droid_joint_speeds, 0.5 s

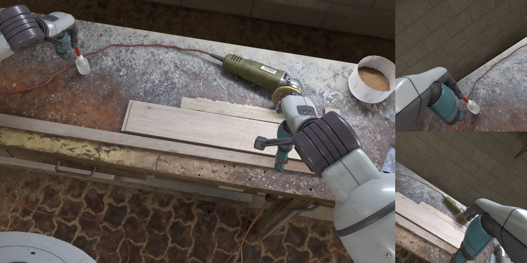R joints 42 110 17 128 94 -67 46, 585 -371 1083, 0 0 -100, 100 0 0, 119, tips 21 -14 152, 30 130 154, 6 130 155. L joints 121 53 -74 106 61 -78 52, 827 231 938, 2 0 -100, -100 1 -2, 13, tips 21 -35 153, 23 -81 155, 9 -54 93. Torso joints 273. Camera 197 -204 1839, 43 3 -90, 16 -99 5

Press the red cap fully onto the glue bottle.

[-0.02, 0.01, 0.01, -0.01, 0.00, 0.01, 0.00, 0.00, 0.000, 0.000, 0.000, 0.000, 0.000, 0.000, 0.000, 0.000, 0.000, -0.04, 0.00, -0.01, 0.00, -0.03, 0.03, 0.00, 0.89, 0.000, 0.000, 0.000, 0.000, 0.000, 0.000, 0.000, 0.000, 0.000, -0.001]
